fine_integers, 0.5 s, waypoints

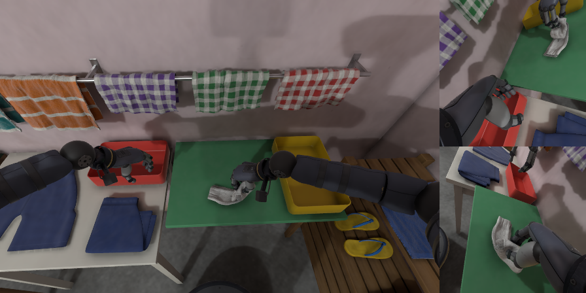R 463 -79 895, -3 -5 -100, 49 87 -6, 5, tips 17 40 123, 22 60 126, 4 59 125, -13 53 122, -28 55 109. L 498 271 943, 0 0 -100, -74 67 0, 46, tips 15 -16 124, 21 -78 125, 4 -77 125, -13 -78 121, -28 -80 109. Base. Head 0 50. Camera 127 1 1533, 64 0 -77, 0 -100 0
46336,-7914,89533,-7960,-30181,862,466,1694,3966,12270,2158,5954,12606,435,5909,12480,-1284,5306,12210,-2750,5516,10906,49807,27135,94255,-12775,28677,-7,4648,1549,-1598,12437,2091,-7752,12532,400,-7741,12526,-1265,-7801,12133,-2772,-7994,10942,0,0,0,-3,8743

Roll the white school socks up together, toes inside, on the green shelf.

46019,-9713,87206,-9182,-30177,-459,0,1732,5466,11667,2055,4702,12169,394,5469,12278,-1282,5371,12203,-2743,5513,10907,49797,27040,94252,-12774,28676,-5,4633,1538,-1630,12433,2088,-7758,12529,402,-7747,12523,-1263,-7819,12135,-2771,-8011,10940,-13,0,1,18,8741
